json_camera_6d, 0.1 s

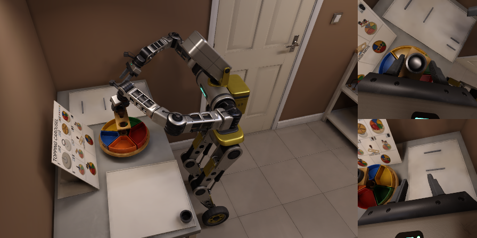R -329 -232 1646, -68 68 25, -38 -63 67, 51. L -314 -70 1478, -34 34 88, 80 -39 46, 64. Base. Camera 1188, 3 -74 -68
{"right": {"position": [-0.329, -0.232, 1.646], "rotation": [-0.620, -0.361, -0.696, -0.385, -0.633, 0.671], "gripper": 0.051}, "left": {"position": [-0.314, -0.070, 1.478], "rotation": [-0.499, -0.855, 0.142, 0.798, -0.390, 0.459], "gripper": 0.064}, "base": [0.000, 0.000, 0.000]}

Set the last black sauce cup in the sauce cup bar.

{"right": {"position": [-0.329, -0.232, 1.646], "rotation": [-0.620, -0.361, -0.696, -0.385, -0.633, 0.671], "gripper": 0.051}, "left": {"position": [-0.309, -0.092, 1.447], "rotation": [-0.551, -0.827, 0.110, 0.749, -0.432, 0.503], "gripper": 0.064}, "base": [0.000, 0.000, 0.000]}
